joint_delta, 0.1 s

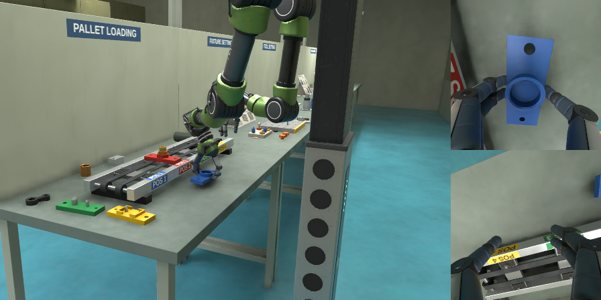R joints 24 -2 110 -39 -96 -110, 399 -439 165, 0 0 -100, 21 98 0, 80, tips 0 -49 145, 12 48 147, -12 48 147. L joints -46 24 55 24 -107 41, 379 -145 37, 5 -1 -100, -99 10 -5, 52, tips 0 34 145, 12 -35 146, -12 -35 146. Torso joints 836. Base. Camera -255 1230 525, 36 -90 -24, -92 -38 3

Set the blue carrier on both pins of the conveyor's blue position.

R500499501500500500501t500499500i500500500m500500500 L491428699392451410485t500483496i500515497m500514497 B500500500
